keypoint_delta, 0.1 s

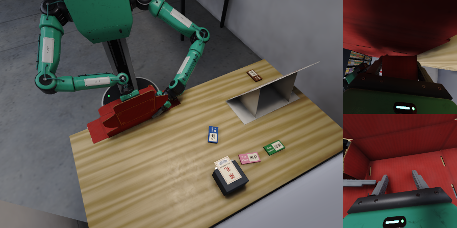R -238 979 676, 36 72 -60, -86 0 -51, 68. L -153 970 675, -75 53 -38, 46 1 -89, 84. Base. Camera 1777, -3 83 55, 100 3 0

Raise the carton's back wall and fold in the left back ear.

R500505500495501498502500503 L496504502500502505505504497 B500500500
